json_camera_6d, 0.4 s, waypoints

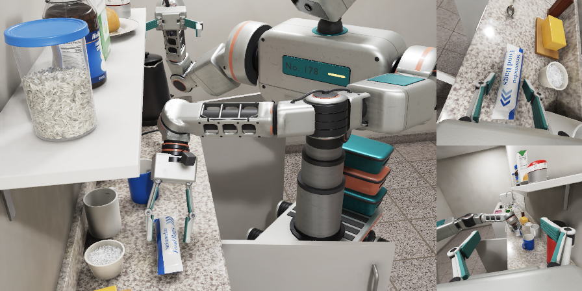R -135 -319 1347, 9 53 -84, -100 5 -7, 144. L -112 200 1062, -7 99 -13, -97 -10 -23, 72. Camera 711, -3 -88 -47
{"right": {"position": [-0.135, -0.319, 1.347], "rotation": [-0.001, -0.847, -0.532, -0.996, 0.047, -0.073], "gripper": 0.144}, "left": {"position": [-0.112, 0.200, 1.062], "rotation": [0.239, -0.109, -0.965, -0.969, -0.095, -0.229], "gripper": 0.072}}

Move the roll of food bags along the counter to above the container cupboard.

{"right": {"position": [-0.135, -0.319, 1.347], "rotation": [-0.001, -0.847, -0.532, -0.996, 0.047, -0.073], "gripper": 0.144}, "left": {"position": [-0.112, 0.200, 1.062], "rotation": [0.240, -0.108, -0.965, -0.968, -0.096, -0.230], "gripper": 0.040}}
